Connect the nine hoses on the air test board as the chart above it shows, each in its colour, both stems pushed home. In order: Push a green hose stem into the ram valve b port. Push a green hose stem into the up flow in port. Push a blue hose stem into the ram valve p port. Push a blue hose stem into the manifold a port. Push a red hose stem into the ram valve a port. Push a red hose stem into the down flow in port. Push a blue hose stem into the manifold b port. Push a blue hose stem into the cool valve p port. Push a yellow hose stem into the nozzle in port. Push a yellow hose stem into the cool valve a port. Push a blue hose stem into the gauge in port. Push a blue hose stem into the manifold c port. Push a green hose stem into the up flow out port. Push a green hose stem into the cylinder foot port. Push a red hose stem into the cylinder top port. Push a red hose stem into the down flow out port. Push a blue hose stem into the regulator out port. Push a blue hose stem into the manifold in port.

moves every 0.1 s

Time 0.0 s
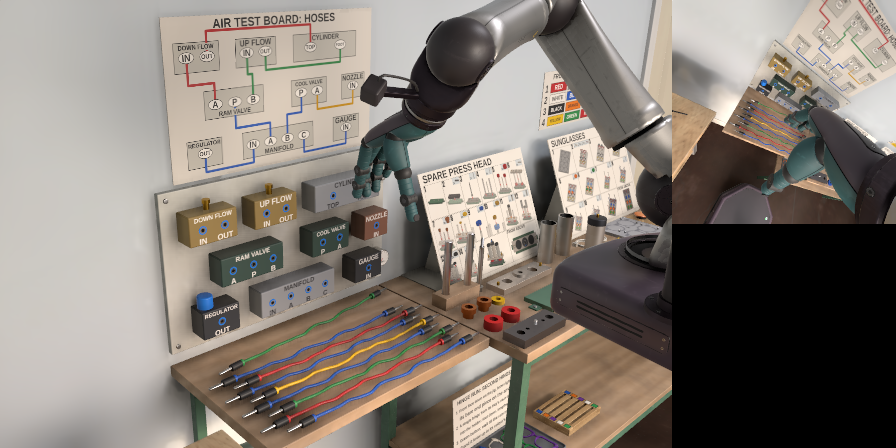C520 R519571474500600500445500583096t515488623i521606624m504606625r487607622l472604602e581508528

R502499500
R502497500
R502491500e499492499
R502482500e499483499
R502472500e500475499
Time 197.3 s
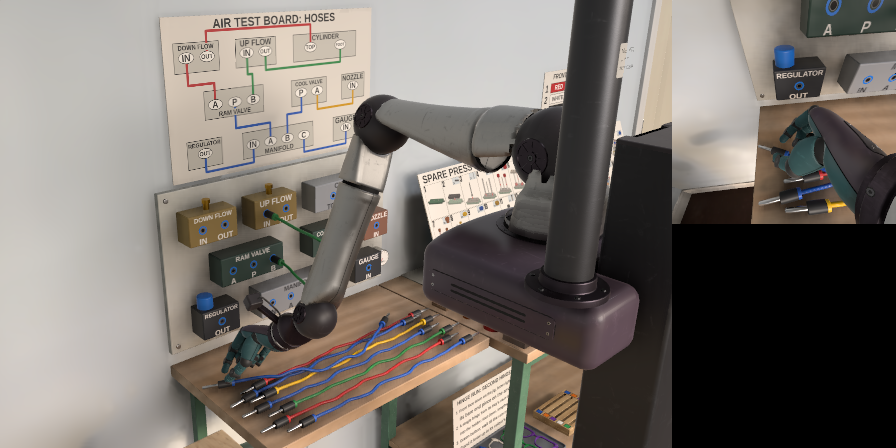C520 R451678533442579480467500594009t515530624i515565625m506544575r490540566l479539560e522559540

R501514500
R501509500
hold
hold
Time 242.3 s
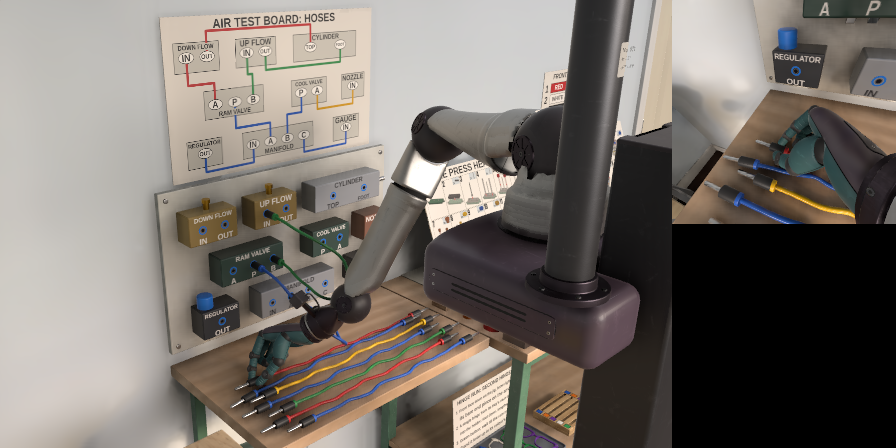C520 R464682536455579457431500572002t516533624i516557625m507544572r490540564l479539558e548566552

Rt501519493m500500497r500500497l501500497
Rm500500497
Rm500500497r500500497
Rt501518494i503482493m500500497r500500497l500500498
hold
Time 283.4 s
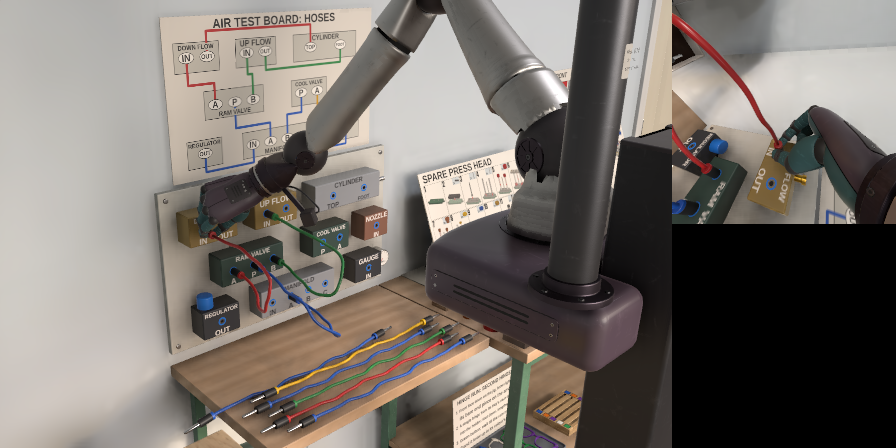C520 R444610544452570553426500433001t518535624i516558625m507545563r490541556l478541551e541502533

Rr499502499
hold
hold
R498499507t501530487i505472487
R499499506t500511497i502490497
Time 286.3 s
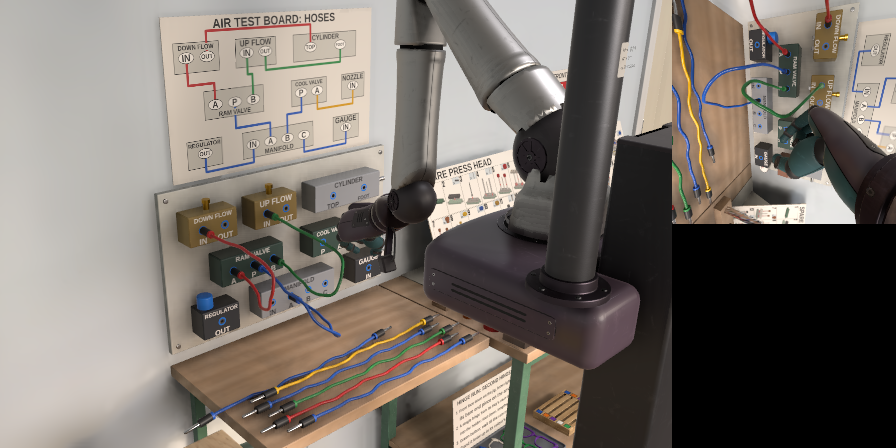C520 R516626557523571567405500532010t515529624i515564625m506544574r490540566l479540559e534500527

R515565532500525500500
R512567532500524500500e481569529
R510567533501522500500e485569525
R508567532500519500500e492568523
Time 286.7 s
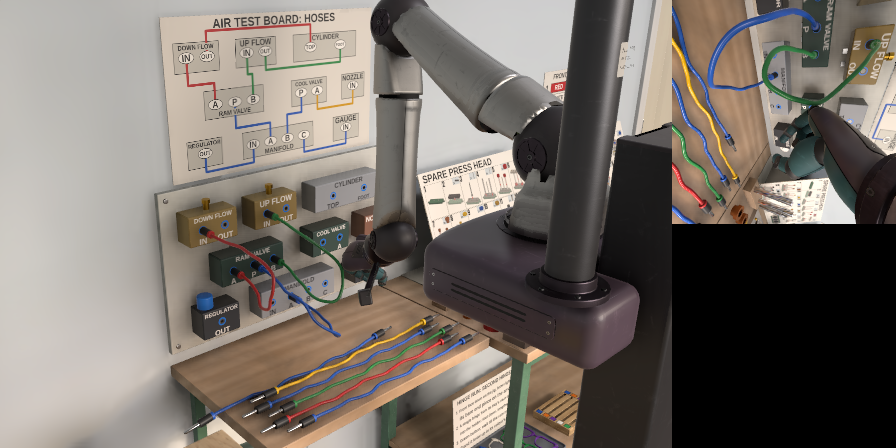C520 R520646567539571559417500555010t515529624i515564625m506544574r490540566l479540559e528520537

R508568532500515500500
R507566530500511500500
R507558526
R505546520
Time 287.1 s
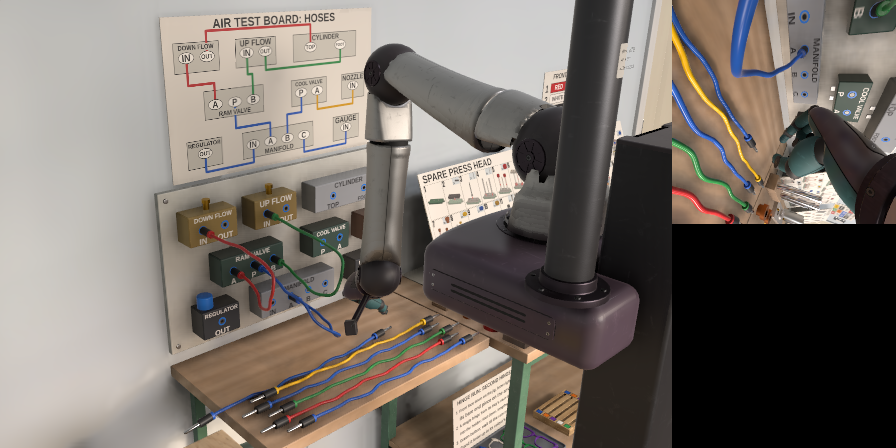C520 R522666576547570553425500567010t515529624i515564625m506544574r490540566l479540559e526540542

R503528512
R502515505
hold
R501501500
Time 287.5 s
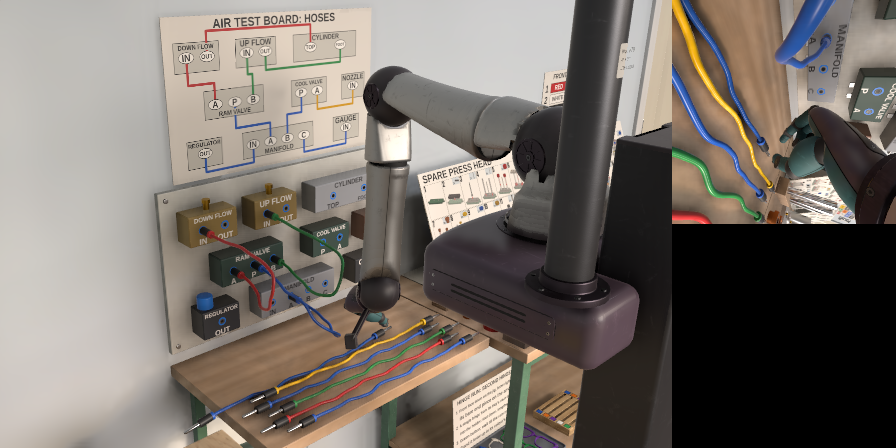C520 R523674579548570553426500567010t515529624i515564625m506544574r490540566l479540559e526547543

hold
hold
R500504500t500503500i500496499
R500510500t501511497i502488496m500500498r500501498l500500499
R500517501t501505499i501494499m499500500r500500499l500499500
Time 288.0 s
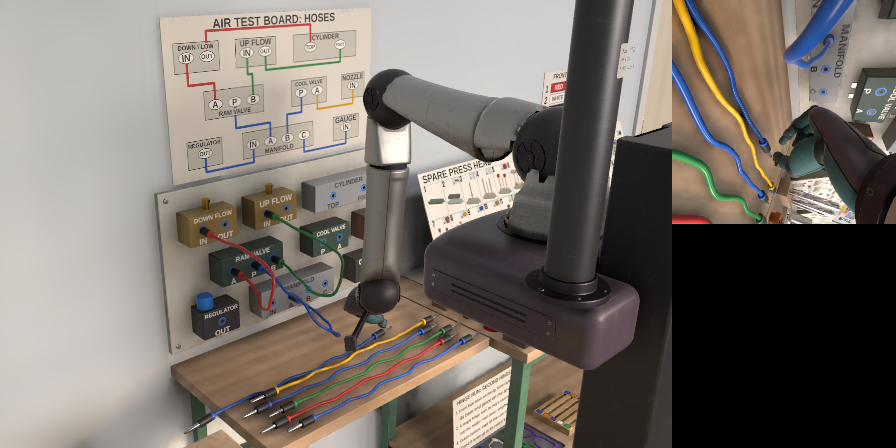C520 R523675580548570553426500567001t515535623i516557623m506544573r490540565l479540559e526549543

R500520500t500498501i499504501m500500501r500500501
R500518501r500500501
R501515500
hold
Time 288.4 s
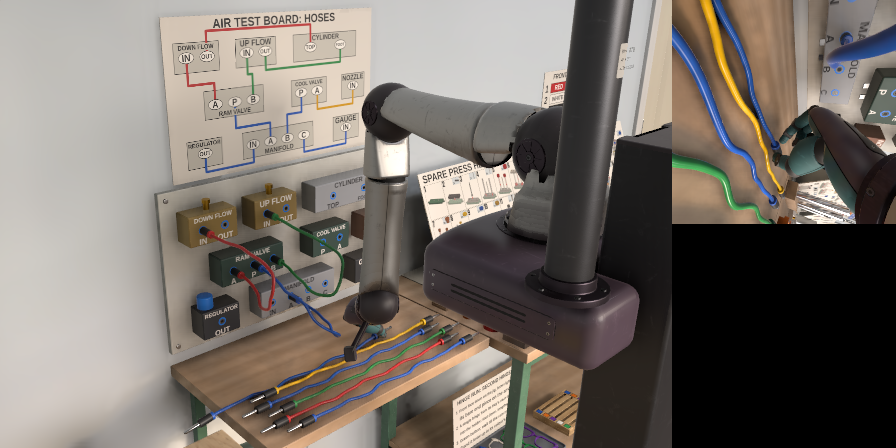C520 R523681580548570553426500567008t515531624i515563625m506544575r490540566l479539559e525554543

hold
hold
R501500499
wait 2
Rt500506500i500496500
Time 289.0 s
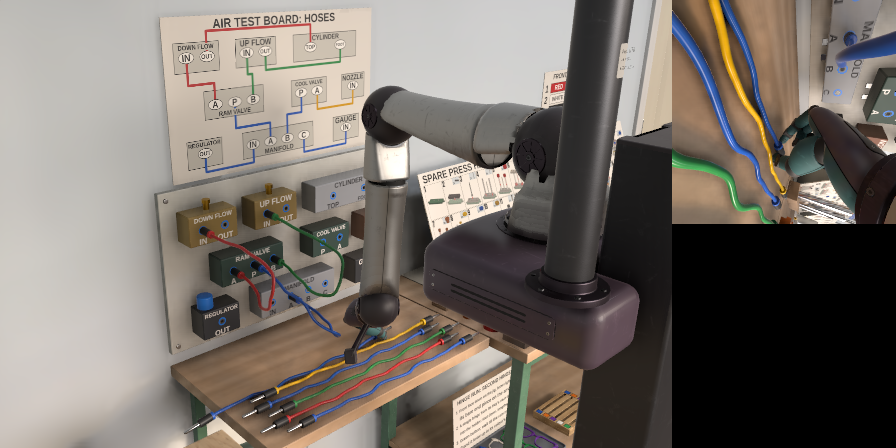C520 R523682580548570553426500567008t515530625i515563625m506544575r490540566l479539559e525556542

hold
Rt500506500i500496500
Rt500502499i500499499
Rt501508497i501492497m500500498r500500499l500501499
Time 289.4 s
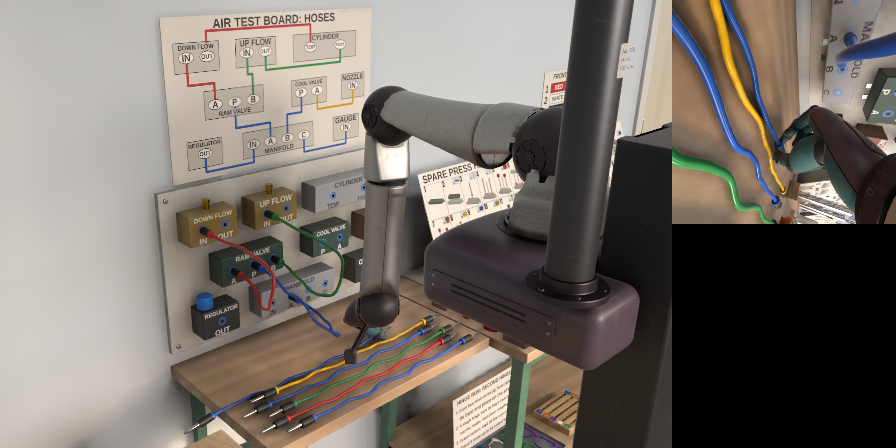C520 R523682580548570553426500567004t515534625i515561625m506544575r490540566l479539559e525556542

Rt502515495i503485495m500500497r500500497l501501498
Rt502519493i503482493l501501497
Ri503483494m500500497r500500497
Rm500500497r500500497l501500498
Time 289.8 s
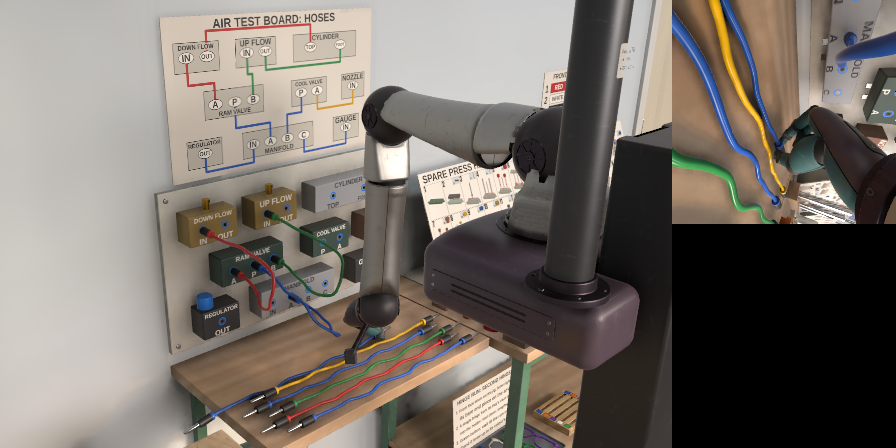C520 R523682580548570553426500567001t515536624i516559625m506544571r490540563l479540556e525556542

Rm500500497r500500497l500500498
Rm500500497r500500497l500500498
hold
Rm500500497r500501497l500501498
hold
Rt503517494m500500497r500501498l500501498
R501498500
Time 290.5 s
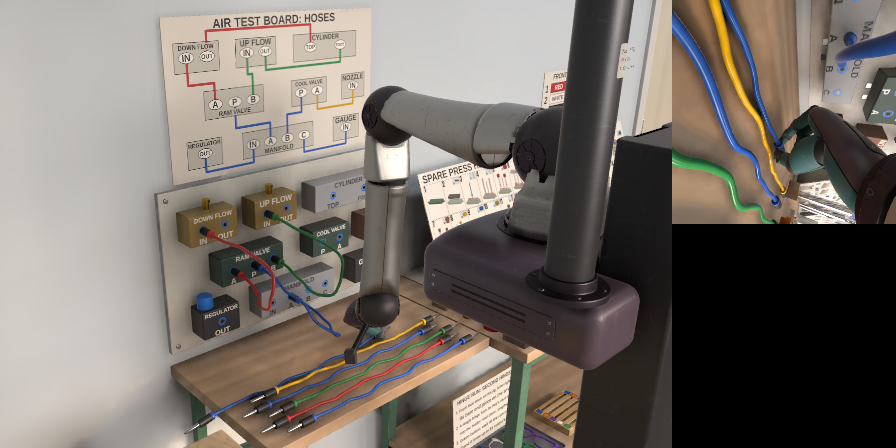C520 R523682580548570553426500567001t515536624i516560625m507544566r490541558l478541553e525556542

R501495499m500500497r500501498l500501498e503496504
R501491499
R502485498
R502483498m500501499r499501499
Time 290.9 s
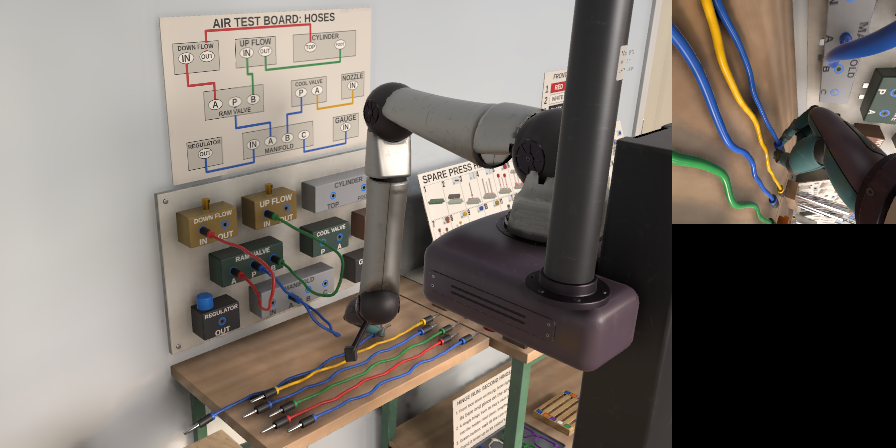C520 R523680580547570553426500567001t515536624i516560625m507544563r490542556l478542551e526554543

R502484498
R502488499
R502493499500501500500
hold
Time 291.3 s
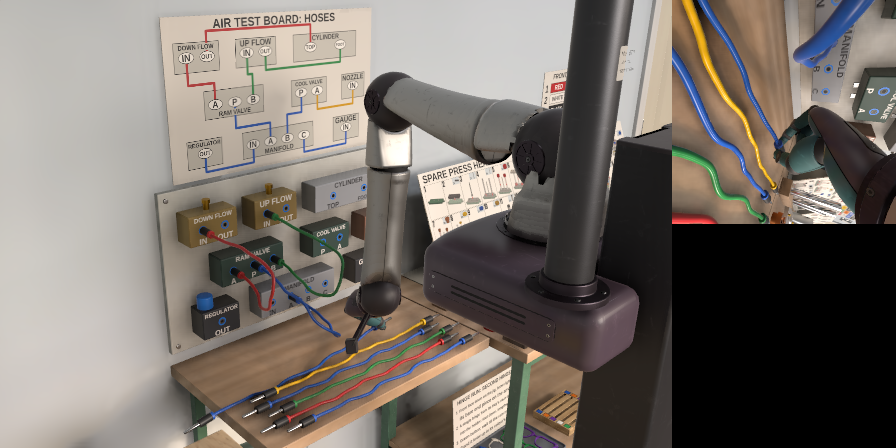C520 R523676579547570553426500567002t515536624i516560625m507545562r490542555l478542551e526550543

hold
hold
R500499498500498501500
R499498497500495501500t502519493i503482493r500501500
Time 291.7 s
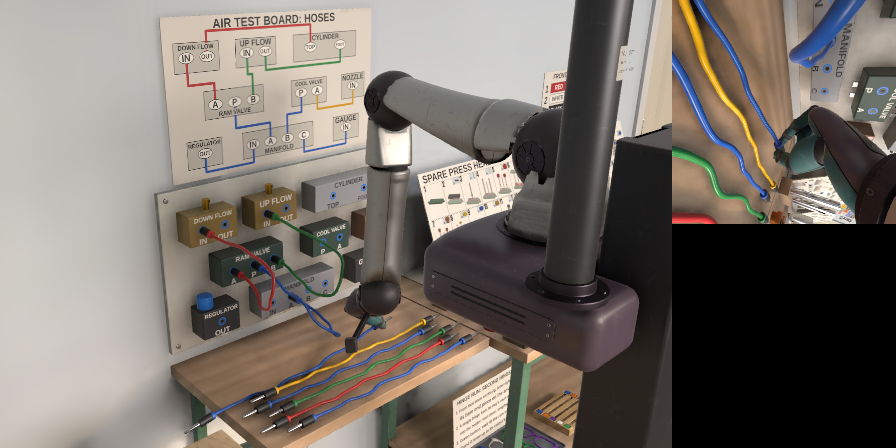C520 R523675579547571553426500567002t515536624i516560625m507545562r490542555l478542551e526549543

R497495495500489502500
R494493494499484502500
R491491493499479503500
R489490493499476503500
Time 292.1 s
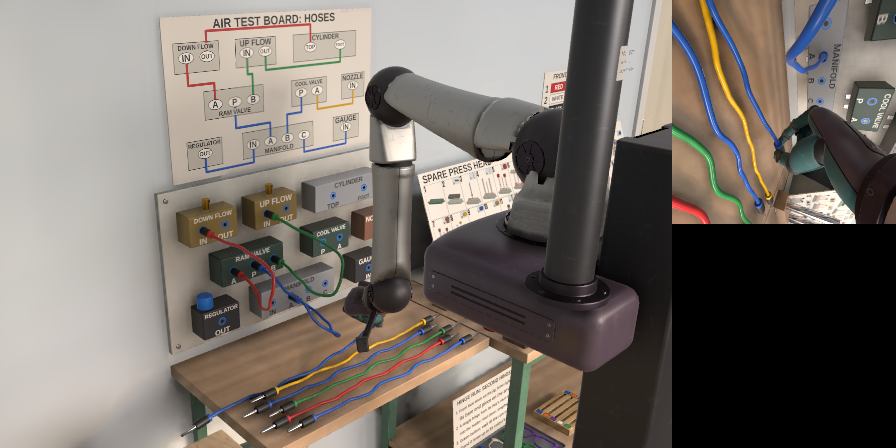C520 R521674578539572558417499556002t515536624i517560625m507545562r490543556l478542551e527548543

R488489494499474504500
R488488494499473504500
R489488494498473504500
R489487494498473503500e514488507
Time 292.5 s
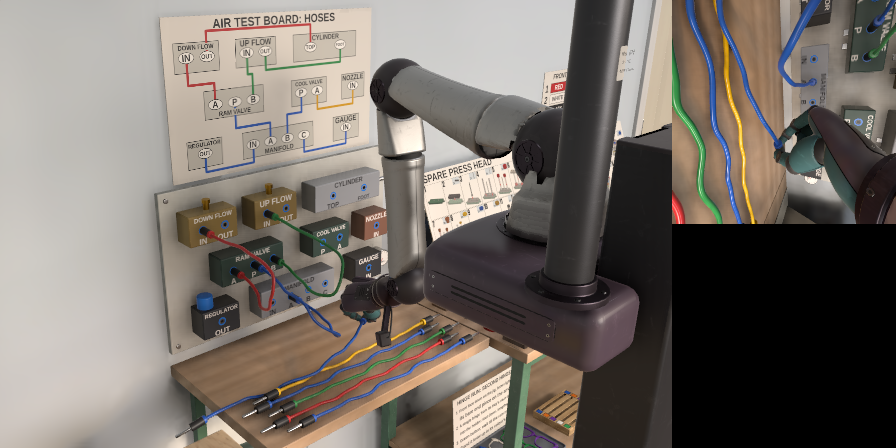C520 R516670576516573566404495528002t515536624i517560625m507545562r490543556l478542551e529544544

R489487495498473503500e514487507
R489487496498473503500
R489487497498473503500t504518493
R489487498497473503500
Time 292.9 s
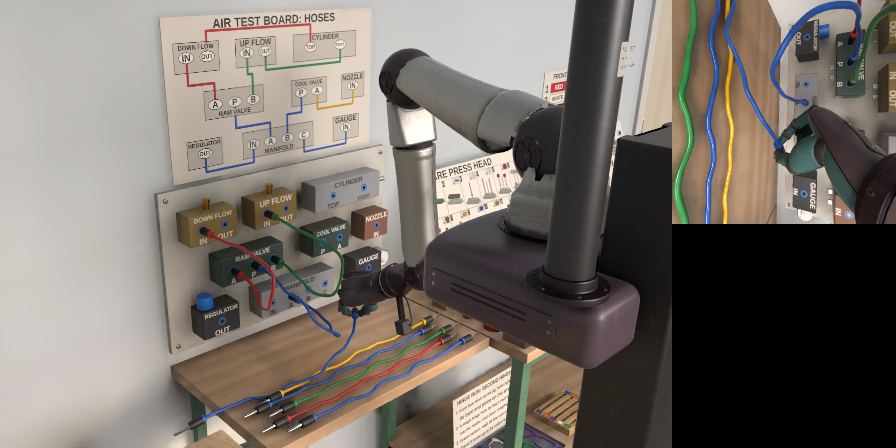C520 R511666575495575566400493500002t516536624i517560625m507545562r490543556l478542551e533541546

R490487498497472503500
R490488498497472502500
R490489498497472502500
R490490498496473502500
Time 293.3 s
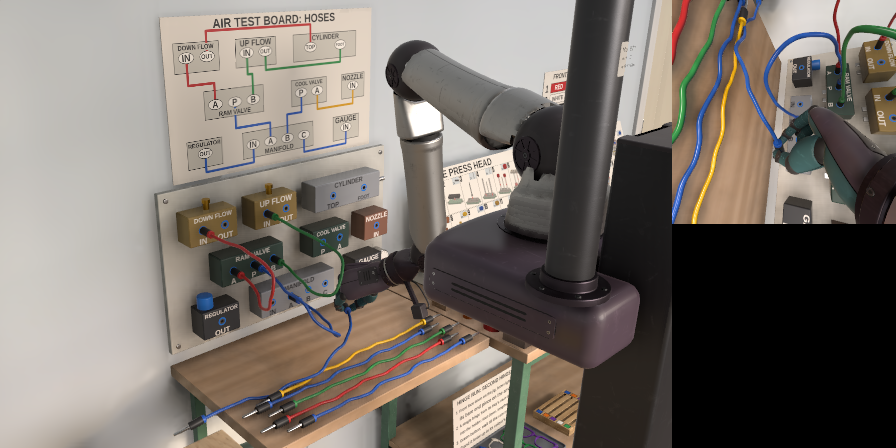C520 R507663575475576559405490472002t517536624i517560625m507545562r490543556l478542551e536537547

R490491498496473502500
R490492499496473501500
R489493501497474501500
R489494503497476501500
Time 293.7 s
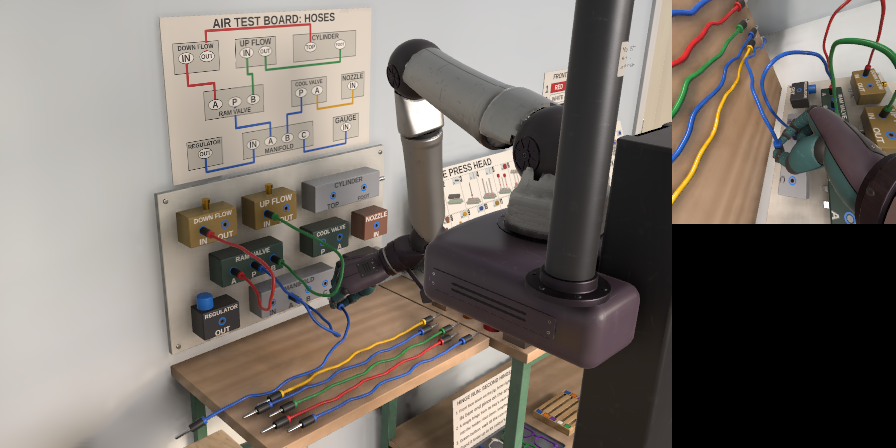C520 R503661574458578547416488447002t517536624i517560625m507545562r490543556l478542551e536537547

R487496507497480501500
R487497511498486500500
R488498512
R490498510499496500500
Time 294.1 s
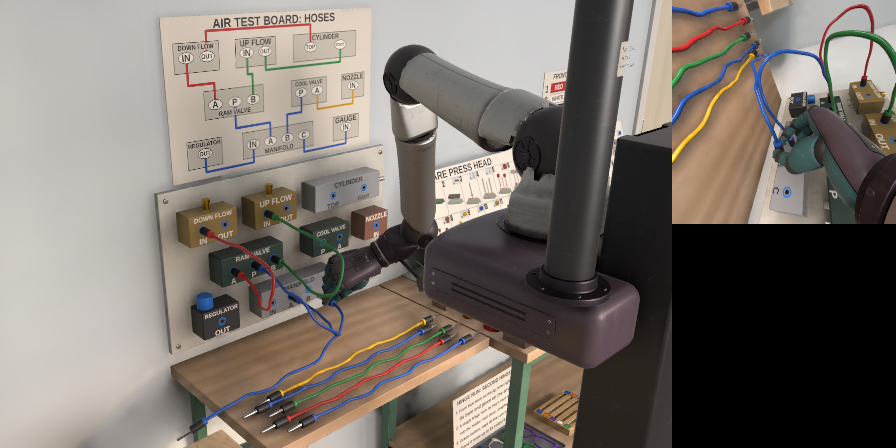C520 R498660577452579539425486435002t517536624i517560625m507545562r490543556l478542551e535539547

R494499507
hold
hold
hold
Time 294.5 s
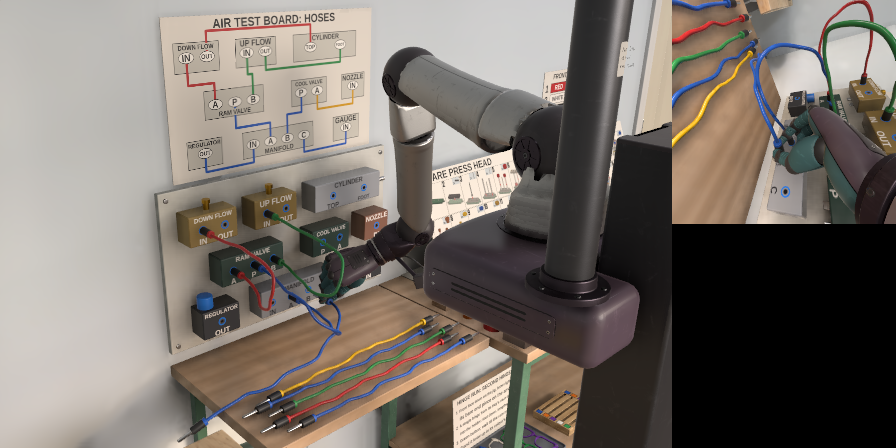C520 R497660578451579537426485434002t517536624i517560625m507545562r490543556l478542551e534540547

R501499499
Rt500518493i502481492
hold
hold
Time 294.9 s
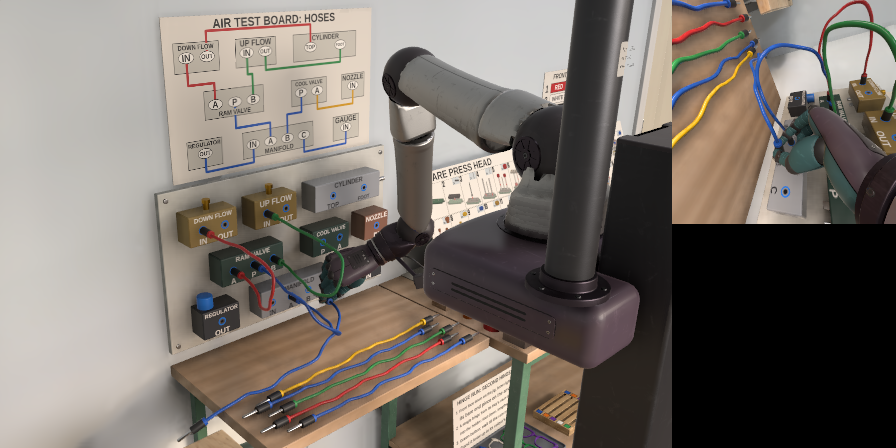C520 R497660578451579538426485434002t517536624i516560625m507545562r490543556l478542551e534540547

hold
hold
hold
hold
hold
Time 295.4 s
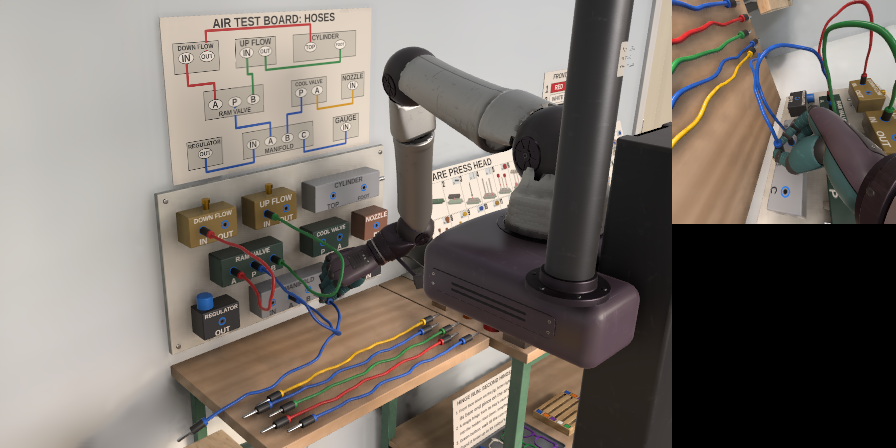C520 R497660578451579538426485434002t517536624i516560625m507545562r490543556l478542551e534540547

hold
hold
hold
hold
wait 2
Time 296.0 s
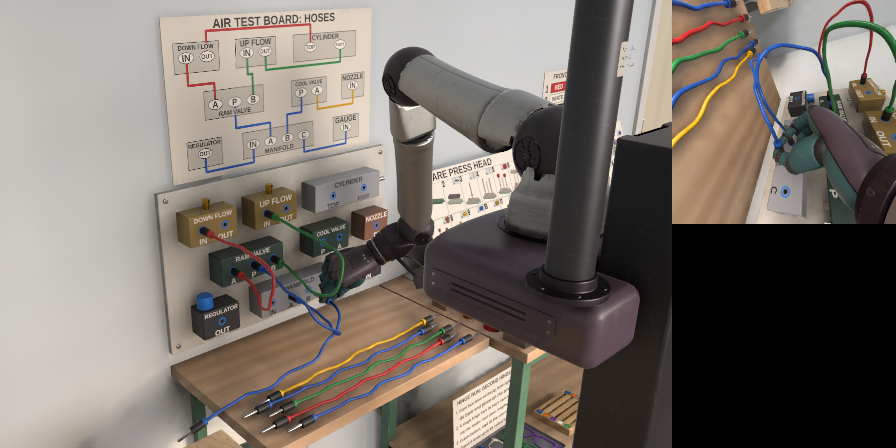C520 R497660578451579538426485434002t517536624i516560625m507545562r490543556l478542551e534540547

hold
hold
hold
hold
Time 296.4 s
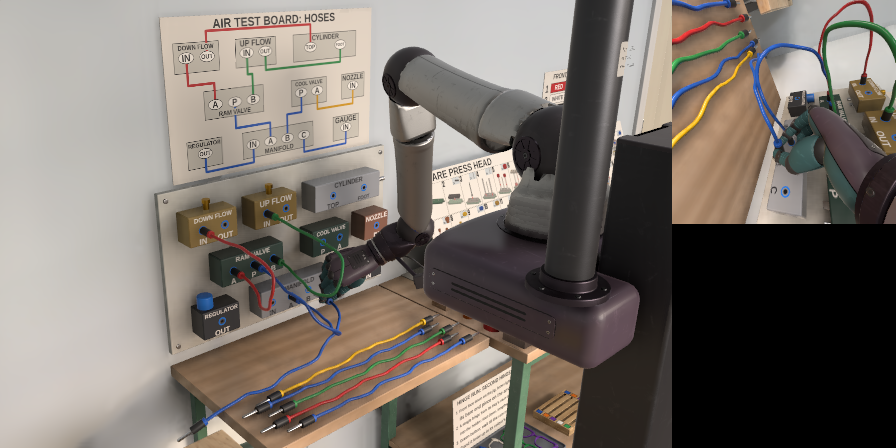C520 R497660578451579538426485434002t517536624i516560625m507545562r490543556l478542551e534540547

Rt500517494
hold
hold
hold
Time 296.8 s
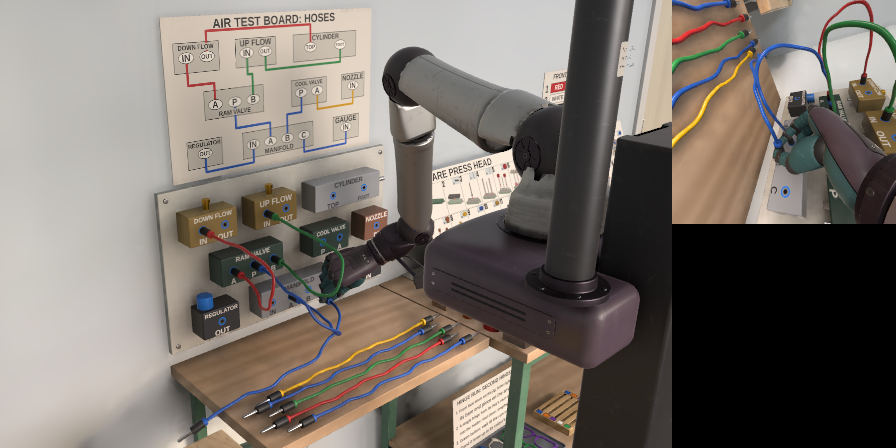C520 R497660578451579538426485434002t516536624i516560625m507545562r490543556l478542551e534540547

hold
hold
hold
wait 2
R499500502503498502500
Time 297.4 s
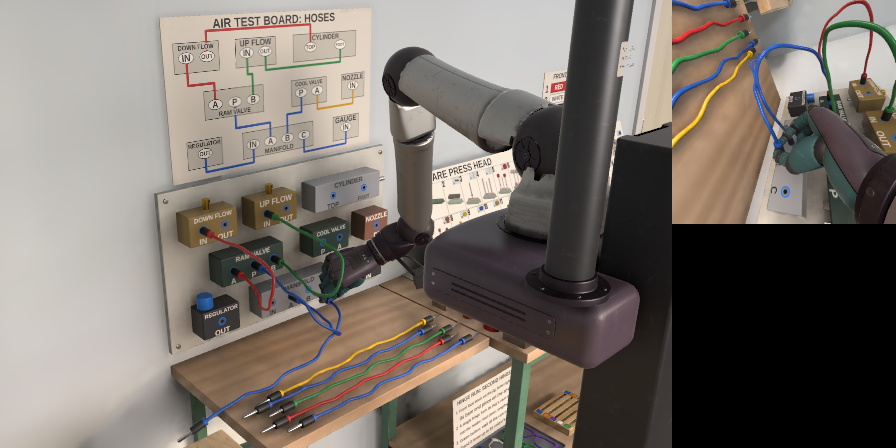C520 R497660578451579538426485434002t516536624i516559625m507545562r490543556l478542551e534540547

R498500505505497504500
R496500508506496505500
R494499510505497504500
R493499510503498503500
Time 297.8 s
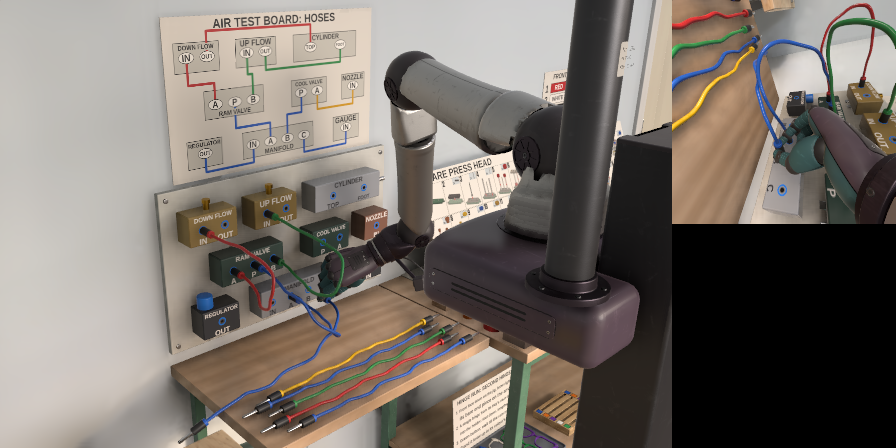C520 R496660580447575540429486431002t516536624i516559625m507545562r490543556l478542551e535542548

R493499508
hold
R498499502
hold
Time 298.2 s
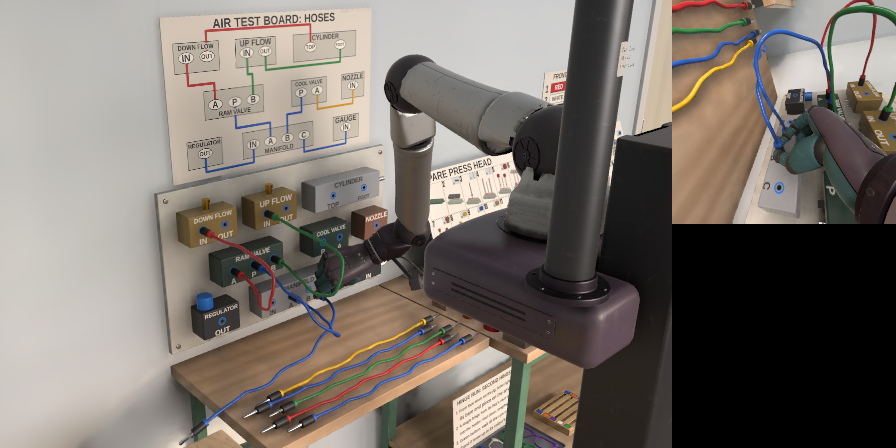C520 R494660583446574540429486431002t516536624i516559625m507545562r490543556l478542551e535543548

hold
hold
hold
hold
hold
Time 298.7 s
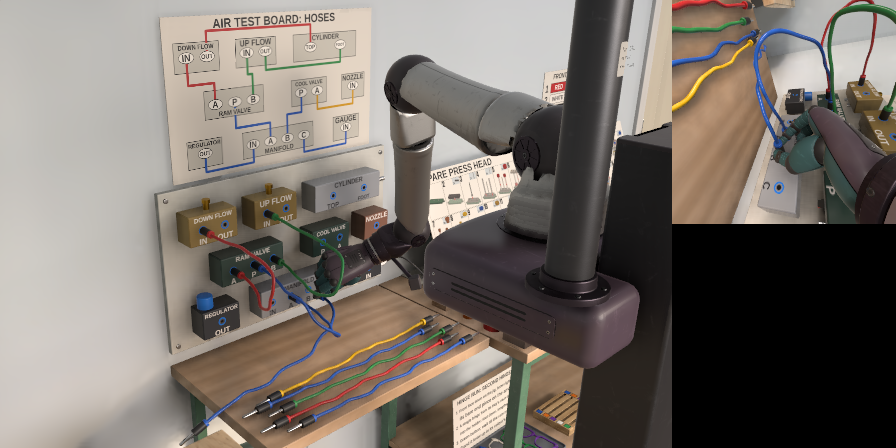C520 R494660583446574540429486431002t516536624i516559625m507545562r490543556l478542551e535543548

hold
hold
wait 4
R500500500t501522491i504477490m500500501
R499500501t502531485i506468483
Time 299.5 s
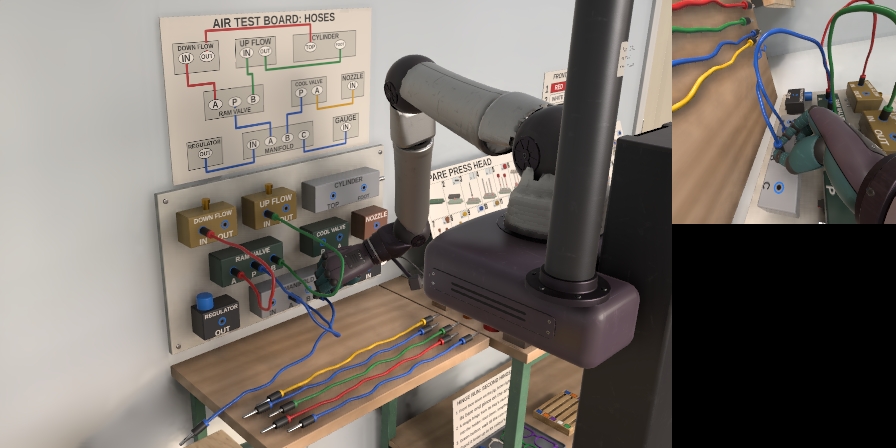C520 R494660583446574540429486431002t516536624i516559625m507545562r490543556l478542551e535543548

R498500503t503533484i507467482
R496499505
R495499507
R494499508
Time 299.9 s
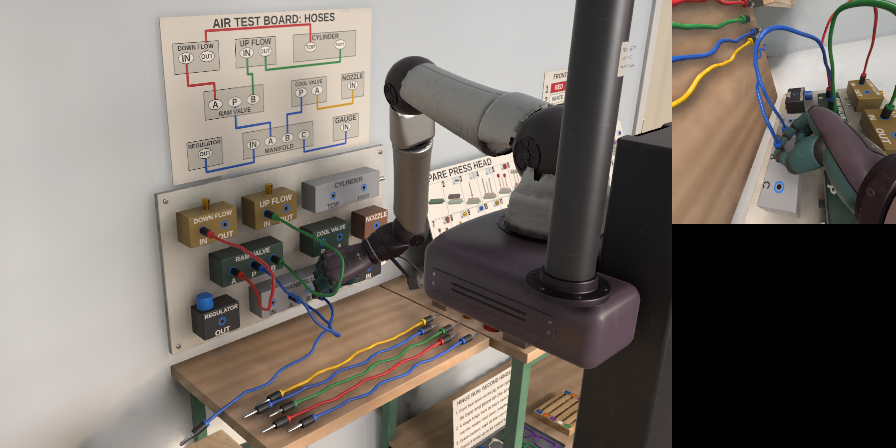C520 R493660583446574540429486431001t516536624i516559625m507545563r490543556l478542551e535544548

hold
hold
R499499502
hold
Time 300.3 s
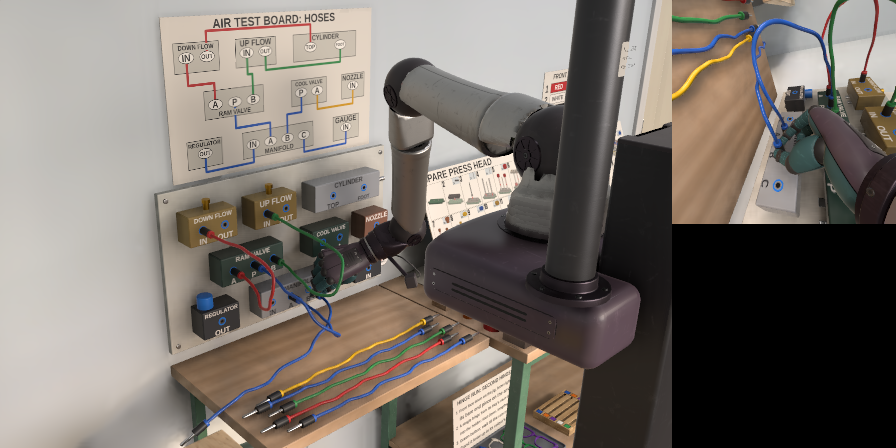C520 R492660585446574540429486431001t516536624i516559625m507545563r490543556l478542551e535545548

hold
Rt502529486i506469484
Rt500514495i502485494
Rt500499500i500501500
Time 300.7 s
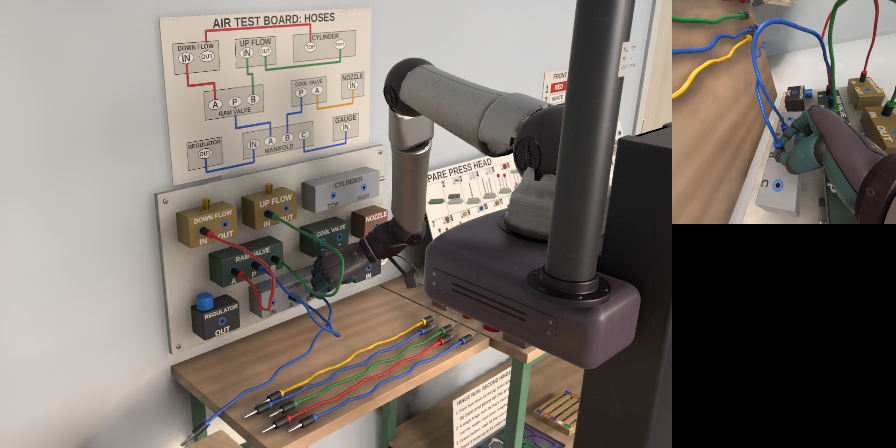C520 R492660585446574540429486431002t516536624i516560625m507545563r490543556l478542551e535545548

Rt500497500i500502500
Rt500496500i500503500
Ri500502500
hold
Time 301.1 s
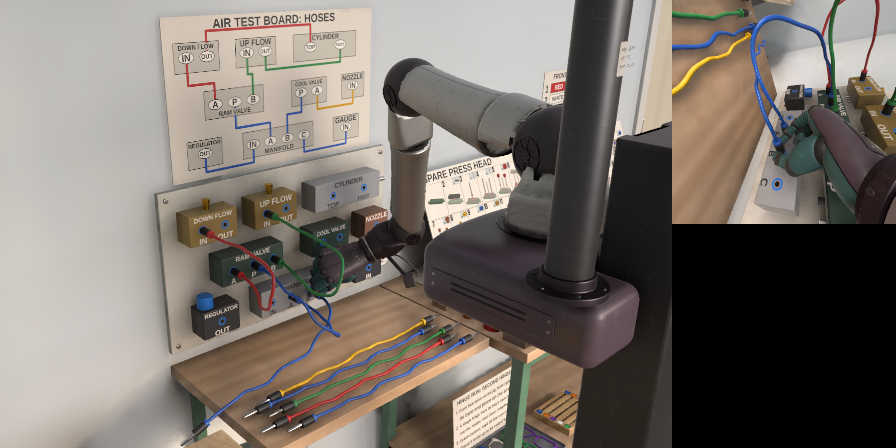C520 R491660586446574540429486431007t516532624i516563625m507545563r490543556l478542551e535545548

R502499498501501501500
R502500497502502501500t500498500i500499500m500498503r500498504l500499503
R502500495503503502500t499498500i499500500m500499503r500499504
R502501494504504503500m500499507r500498507l501498506
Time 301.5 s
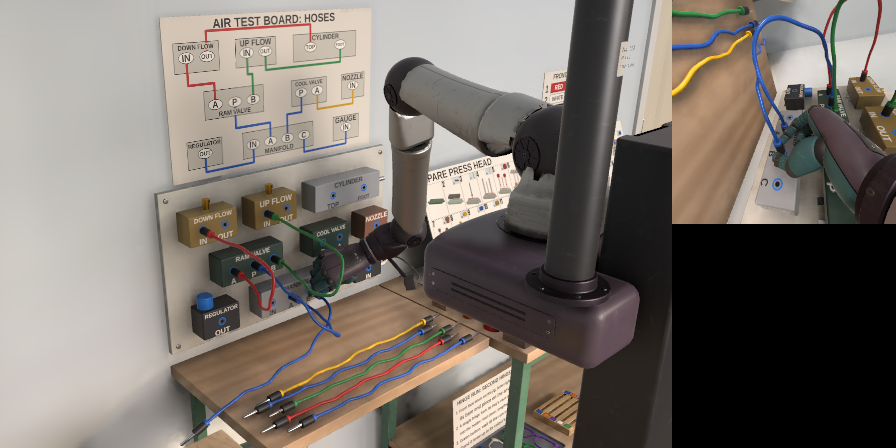C520 R492660585446572543428486432008t516531624i515563625m507544566r490542559l478541553e535544548

R503501493504504503500
R503500494504504503500r500499505l500500503
Rm499501503r500499503l500500502
Rm499500502r500500502l500500502
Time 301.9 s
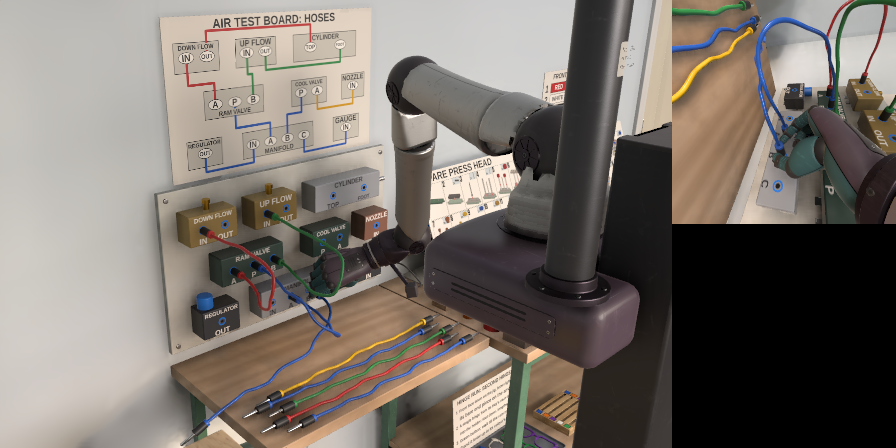C520 R492660584445569547426487434009t515530624i515564625m506544571r490540565l478540558e536544548

R501500498i500501500m500500502
Rm500500502r500500501
Rm500500502
Rl501499501
Rt500501500i500498500
Rt500504500i500496500
Ri500496500
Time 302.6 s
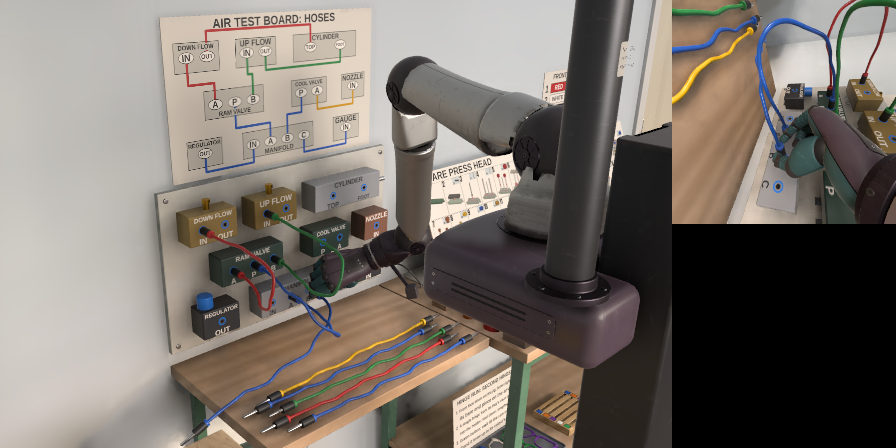C520 R493660583445569548426487434007t515531624i515563625m506543574r490540566l479539560e536544548

Ri501495500
Rt500501500i501495500
Ri500498500
Rt501516495i502484494m500500498r500500498l500501498
